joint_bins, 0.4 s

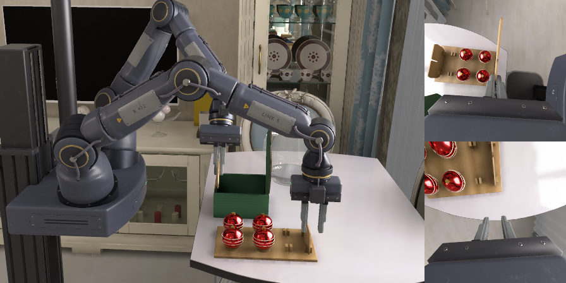R joints -3 58 -23 52 -1 69 82, 635 -295 873, 0 0 -100, 100 -1 0, 27. L joints -33 39 -1 102 14 37 112, 406 -103 936, -2 -48 -88, -100 0 2, 2. Torso joints 485. Base. Camera 451 -1414 1413, -5 96 -29, 100 5 1

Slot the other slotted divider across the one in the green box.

106 143 129 128 130 121 154 63 202 103 187 184 183 94 51 1 128 128 128 128
